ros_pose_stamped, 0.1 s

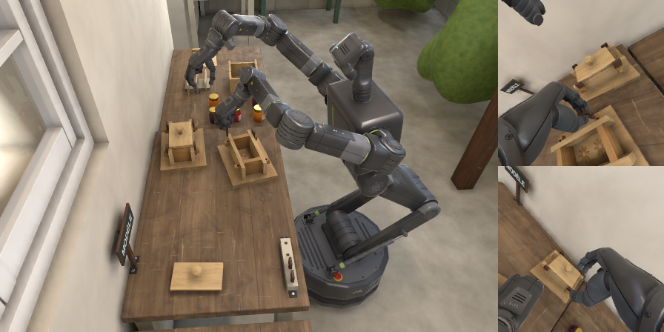R 585 -204 313, 0 0 -100, 99 12 0, 45, tips 15 16 125, 24 77 125, 6 76 125, -10 40 66, -21 39 59. L 517 -146 150, -1 0 -100, -100 -6 1, 3, tips 15 -36 125, 25 -53 126, 7 -56 126, -10 -42 56, -22 -42 51. Base. Camera 693 1004 1035, -16 -71 -69, -97 23 -1
right_pose: {position: {x: 0.5845, y: -0.2037, z: 0.3127}, orientation: {x: -0.662, y: -0.750, z: -0.001, w: 0.003}}
right_gripper: {position: 0.0452}
right_thumb: {thumb_x: 0.0149, thumb_y: 0.0164, thumb_z: 0.1246}
right_index: {index_x: 0.0236, index_y: 0.0768, index_z: 0.1254}
right_middle: {middle_x: 0.0060, middle_y: 0.0765, middle_z: 0.1253}
right_ring: {ring_x: -0.0102, ring_y: 0.0400, ring_z: 0.0662}
right_little: {little_x: -0.0213, little_y: 0.0393, little_z: 0.0594}
left_pose: {position: {x: 0.5168, y: -0.1464, z: 0.1497}, orientation: {x: 0.729, y: -0.684, z: -0.003, w: 0.002}}
left_gripper: {position: 0.0029}
left_thumb: {thumb_x: 0.0153, thumb_y: -0.0363, thumb_z: 0.1245}
left_index: {index_x: 0.0253, index_y: -0.0529, index_z: 0.1258}
left_middle: {middle_x: 0.0069, middle_y: -0.0556, middle_z: 0.1256}
left_ring: {ring_x: -0.0104, ring_y: -0.0424, ring_z: 0.0561}
left_little: {little_x: -0.0219, little_y: -0.0416, little_z: 0.0512}
base: {forward: 0.0000, left: 0.0000, turn_left: 0.000}

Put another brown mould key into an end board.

right_pose: {position: {x: 0.5844, y: -0.2037, z: 0.3128}, orientation: {x: -0.662, y: -0.750, z: -0.001, w: 0.003}}
right_gripper: {position: 0.0448}
right_thumb: {thumb_x: 0.0149, thumb_y: 0.0168, thumb_z: 0.1246}
right_index: {index_x: 0.0235, index_y: 0.0764, index_z: 0.1254}
right_ring: {ring_x: -0.0103, ring_y: 0.0402, ring_z: 0.0655}
right_little: {little_x: -0.0216, little_y: 0.0396, little_z: 0.0593}
left_pose: {position: {x: 0.5168, y: -0.1459, z: 0.1479}, orientation: {x: 0.729, y: -0.685, z: -0.001, w: 0.002}}
left_gripper: {position: 0.0000}
left_thumb: {thumb_x: 0.0179, thumb_y: -0.0525, thumb_z: 0.1186}
left_index: {index_x: 0.0219, index_y: -0.0430, index_z: 0.1217}
left_middle: {middle_x: 0.0060, middle_y: -0.0481, middle_z: 0.1222}
left_ring: {ring_x: -0.0106, ring_y: -0.0426, ring_z: 0.0558}
left_little: {little_x: -0.0213, little_y: -0.0412, little_z: 0.0520}
base: {forward: 0.0000, left: 0.0002, turn_left: 0.000}
